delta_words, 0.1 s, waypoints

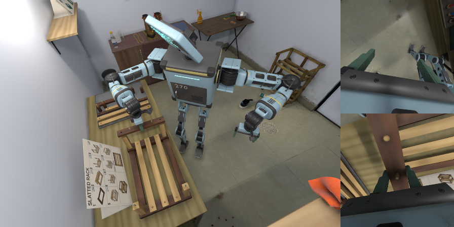R -273 840 597, 0 100 0, 33 0 -94, 42. L 399 948 534, 0 100 0, -93 0 38, 110. Base. Camera 1084, -7 77 63, 100 9 0

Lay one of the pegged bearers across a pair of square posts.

R down 14 tipleft 1 close 10 L right 0 tipaway 0 B500500500
